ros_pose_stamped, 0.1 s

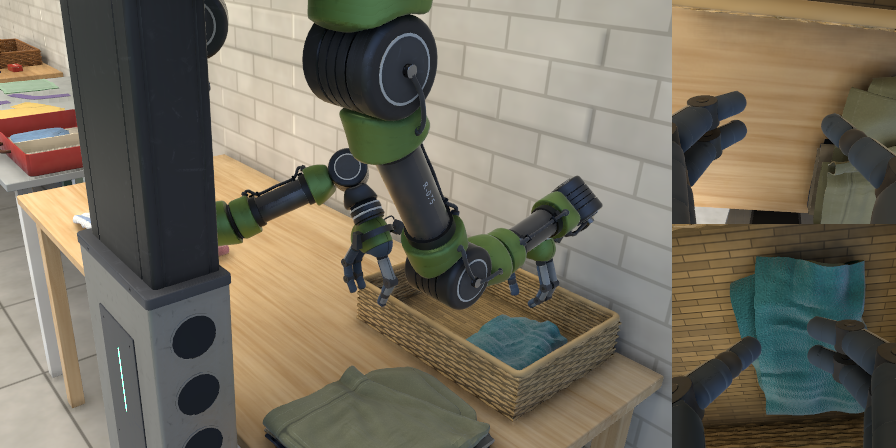R 606 -136 109, 0 0 -100, 0 -100 0, 33, tips 0 -25 145, 12 25 146, -12 25 146. L 314 15 145, 0 0 -100, 0 -100 0, 54, tips 0 36 145, 12 -35 146, -12 -35 146. Base. Camera -437 -808 777, 57 71 -41, 78 -62 2
right_pose: {position: {x: 0.6063, y: -0.1360, z: 0.1087}, orientation: {x: 1.000, y: 0.002, z: -0.001, w: 0.001}}
right_gripper: {position: 0.0331}
right_thumb: {thumb_x: 0.0000, thumb_y: -0.0255, thumb_z: 0.1450}
right_index: {index_x: 0.0115, index_y: 0.0249, index_z: 0.1463}
right_middle: {middle_x: -0.0115, middle_y: 0.0246, middle_z: 0.1465}
left_pose: {position: {x: 0.3144, y: 0.0146, z: 0.1454}, orientation: {x: 1.000, y: 0.000, z: 0.000, w: 0.000}}
left_gripper: {position: 0.0541}
left_thumb: {thumb_x: 0.0000, thumb_y: 0.0363, thumb_z: 0.1451}
left_index: {index_x: 0.0115, index_y: -0.0350, index_z: 0.1464}
left_middle: {middle_x: -0.0115, middle_y: -0.0348, middle_z: 0.1463}
base: {forward: 0.0000, left: 0.0000, turn_left: 0.000}

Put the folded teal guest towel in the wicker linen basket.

right_pose: {position: {x: 0.5754, y: -0.1255, z: 0.1050}, orientation: {x: 1.000, y: 0.003, z: -0.002, w: 0.001}}
right_gripper: {position: 0.0253}
right_thumb: {thumb_x: 0.0000, thumb_y: -0.0195, thumb_z: 0.1440}
right_index: {index_x: 0.0115, index_y: 0.0199, index_z: 0.1453}
right_middle: {middle_x: -0.0115, middle_y: 0.0196, middle_z: 0.1455}
left_pose: {position: {x: 0.3145, y: 0.0146, z: 0.1453}, orientation: {x: 1.000, y: 0.000, z: 0.000, w: 0.000}}
left_gripper: {position: 0.0540}
left_thumb: {thumb_x: 0.0000, thumb_y: 0.0364, thumb_z: 0.1451}
left_index: {index_x: 0.0115, index_y: -0.0351, index_z: 0.1463}
left_middle: {middle_x: -0.0115, middle_y: -0.0349, middle_z: 0.1463}
